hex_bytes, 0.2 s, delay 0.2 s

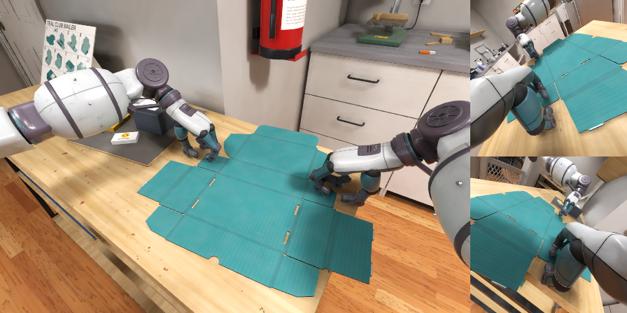R 217 438 395, -14 99 7, -89 -16 42, 11, tips 24 36 133, 26 80 135, 9 54 93. L -107 436 552, 13 99 -6, -90 14 42, 11, tips 24 -36 133, 26 -80 135, 8 -54 93. Base. Camera 441, -2 62 79, 100 3 0

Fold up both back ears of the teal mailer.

7FE800809800800800E7B8007FC80F8008008008008008008007F880E800800800E77800800800800800800800800800800800800
